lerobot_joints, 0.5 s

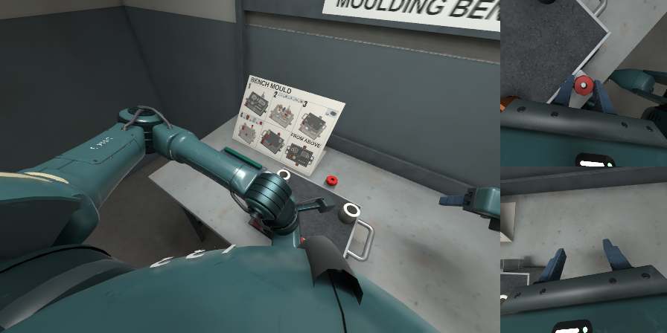R joints 75 84 -84 123 -124 61 54, 460 -378 213, 57 -7 -82, -11 -99 1, 68. L joints 74 25 -98 129 -123 67 30, 284 -33 142, 9 -40 -91, -98 -21 0, 35. Torso joints 436. Base. Camera 104 26 582, 63 22 -74, 33 -95 0
{"right_j1.pos": 75.2, "right_j2.pos": 84.4, "right_j3.pos": -83.9, "right_j4.pos": 123.1, "right_j5.pos": -123.9, "right_j6.pos": 61.0, "right_j7.pos": 53.7, "right_grip.pos": 62, "left_j1.pos": 73.8, "left_j2.pos": 25.5, "left_j3.pos": -97.7, "left_j4.pos": 129.5, "left_j5.pos": -122.6, "left_j6.pos": 67.0, "left_j7.pos": 30.2, "left_grip.pos": 32, "t1.pos": 435.6, "forward.pos": 0.0, "left.pos": 0.0, "turn_left.pos": 0.0}

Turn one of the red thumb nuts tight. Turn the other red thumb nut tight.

{"right_j1.pos": 76.7, "right_j2.pos": 75.8, "right_j3.pos": -82.3, "right_j4.pos": 117.8, "right_j5.pos": -108.5, "right_j6.pos": 62.6, "right_j7.pos": 25.4, "right_grip.pos": 46, "left_j1.pos": 75.0, "left_j2.pos": 25.4, "left_j3.pos": -96.4, "left_j4.pos": 130.1, "left_j5.pos": -120.9, "left_j6.pos": 68.0, "left_j7.pos": 30.9, "left_grip.pos": 46, "t1.pos": 435.6, "forward.pos": 0.0, "left.pos": 0.0, "turn_left.pos": 0.0}
